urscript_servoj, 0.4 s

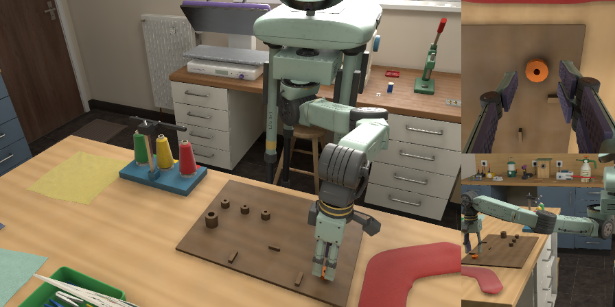R joints -51 105 83 57 81 104 -97, 820 235 961, 0 0 -100, 100 -2 0, 46. Torso joints 603. Base. Camera 1388 294 1576, -76 -37 -53, -42 91 -3
servoj([-0.8960, 1.8254, 1.4465, 1.0012, 1.4169, 1.8099, -1.6932])
rq_move(156)
set_torso([0.603])
set_base([0.000, 0.000, 0.0000])

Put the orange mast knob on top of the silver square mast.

servoj([-0.9211, 1.7899, 1.4606, 1.0574, 1.4303, 1.7714, -1.7154])
set_base([0.000, 0.000, -0.0002])
